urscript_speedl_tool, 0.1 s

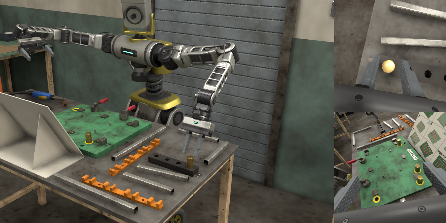R -603 422 1785, 65 42 -64, -70 0 -71, 110. L 96 639 1228, -27 86 -42, -84 0 54, 35. Base. Camera 726, 1 36 93, 100 -2 0

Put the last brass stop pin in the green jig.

speedl(in_tool([0.000, 0.000, 0.000, 0.00, 0.00, 0.00]), a=5) # right
rq_move(0) # right
speedl(in_tool([-0.048, 0.001, 0.083, 0.00, 0.00, 0.00]), a=5) # left
rq_move(173) # left
set_base([0.000, 0.000, 0.00])
